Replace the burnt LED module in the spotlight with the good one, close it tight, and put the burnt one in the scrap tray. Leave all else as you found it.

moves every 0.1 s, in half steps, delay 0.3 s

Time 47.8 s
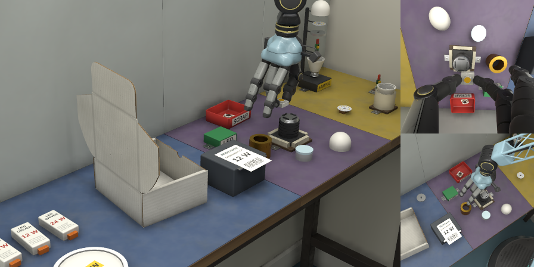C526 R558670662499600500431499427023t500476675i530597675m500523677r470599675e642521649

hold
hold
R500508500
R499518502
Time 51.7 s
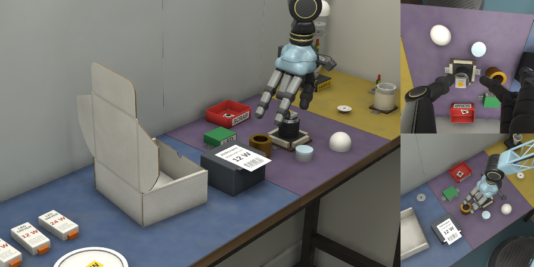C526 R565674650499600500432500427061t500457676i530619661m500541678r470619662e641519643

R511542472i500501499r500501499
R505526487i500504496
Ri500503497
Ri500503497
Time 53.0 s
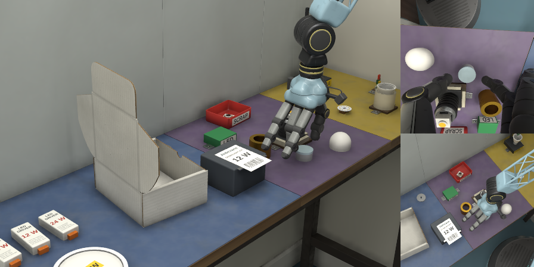C526 R569690638500600500430500428060t500457676i530622660m500540678r470624657e629523647

R503512499t500502500i500504496m500499500r500501500
Rt500504501i500504496m500497501
Rt500505499i500503497m500492498r500500499
Rt500514496i500499500m500476492r500496503
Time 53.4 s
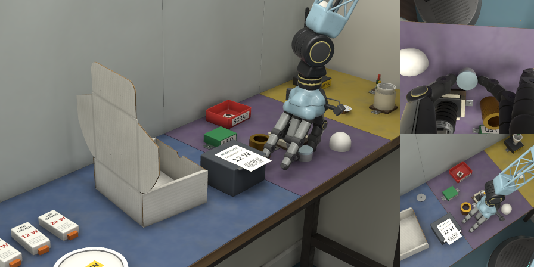C526 R569696638500600500430499428041t500465675i530620661m500530677r470623658e624526649

Rt500520493i500496503m500468487r500493506
Rt500517494i500494504m500473490r500493506
Rt500517495i500496503m500474491r500494504
R500496500t500515496i500498502m500477493r500494504
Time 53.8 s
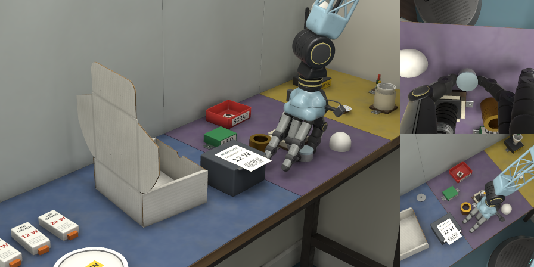C526 R569696638500600500430500428038t500467675i530617664m500529677r470618663e624526649

R500488500t500514496m500478493r500495503
R499470502t500513497i500500499r500493504
R499448504i500499500m500479494r500493504
R495430513i500496502r500493504
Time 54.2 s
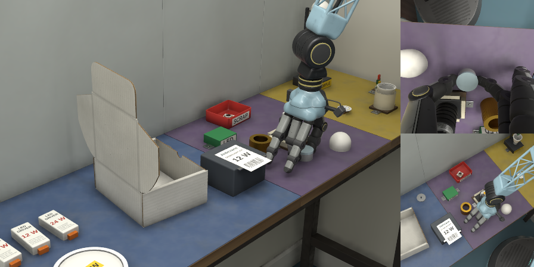C526 R569696638500600500430500428038t500468675i530609670m500529677r470610669e625525648

R491418522t500513497i500492504m500480494r500494503
R488418538t500512497i500492504m500481494r500495502
R481426555500498500500t500511497i500493504m500483495r500496502e554484489
R475442570t500510497i500494503m500484495r500496502
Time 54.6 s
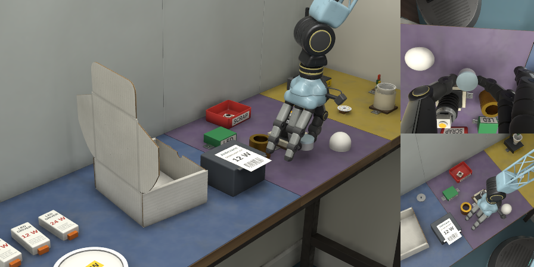C526 R568684640499600500430500428038t500467675i530606671m500529677r470602673e637520643

R471464581t500510498i500495502r500496502
R473488575i500497501m500485496r500497501
R480510559t500509498i500498500
R488518536
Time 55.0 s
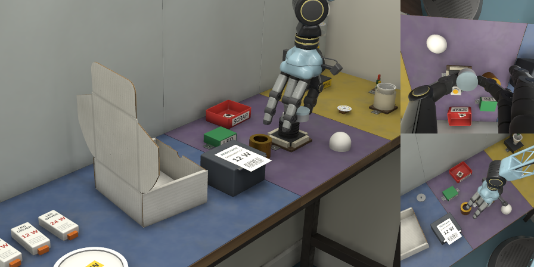C526 R565670652499600500431499428038t500467675i530597675m500529677r470597676e645518643

Rm500486496
R499502504
Rt500509498
R500500500
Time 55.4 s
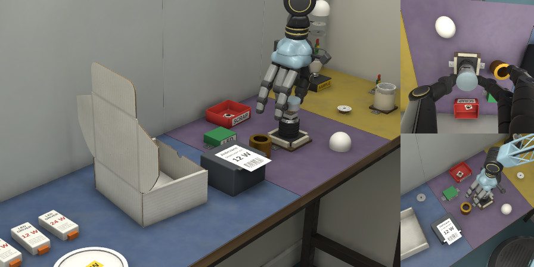C526 R561672662499600500431499428039t500467676i530594676m500529678r470594676e643521650

R499502497
R497506497
R496510499
R498512499
